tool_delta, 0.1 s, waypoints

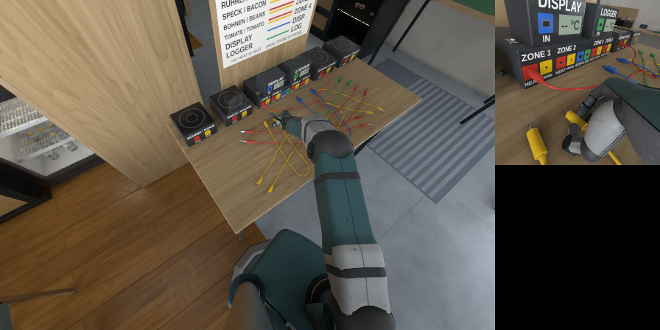R 151 782 679, -44 85 30, 55 0 83, 5, tips 18 31 106, 18 60 108, 6 43 74. Base. Head 42 62. Camera 1579, 0 88 47, 100 0 0

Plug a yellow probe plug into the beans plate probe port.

R498500502500500501495t500503498i501496498m500500499 B500500500 E495500
